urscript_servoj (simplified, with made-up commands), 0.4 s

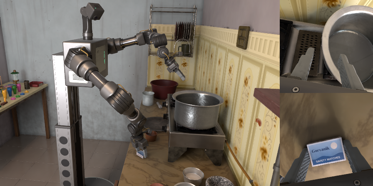R joints 64 33 -120 95 -29 -26 -89, 445 -203 815, 18 21 -96, 76 -65 0, 60. L joints 106 5 -98 86 -75 -25 -13, 673 22 1262, 67 -4 -74, -5 -100 1, 44. Torso joints 912. Base. Camera 586 -1486 1611, -12 95 -30, 99 13 2
right: servoj([1.1218, 0.5832, -2.0862, 1.6552, -0.5148, -0.4524, -1.5612])
right: rq_move(116)
left: servoj([1.8585, 0.0849, -1.7094, 1.4963, -1.3115, -0.4290, -0.2193])
left: rq_move(152)
set_torso([0.912])
set_base([0.000, 0.000, 0.0000])

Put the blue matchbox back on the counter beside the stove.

right: servoj([1.1400, 0.5937, -2.0808, 1.6852, -0.5366, -0.4595, -1.5444])
right: rq_move(128)
left: servoj([1.8603, 0.0878, -1.7067, 1.5199, -1.3235, -0.4331, -0.1972])
set_base([0.000, 0.000, -0.0001])
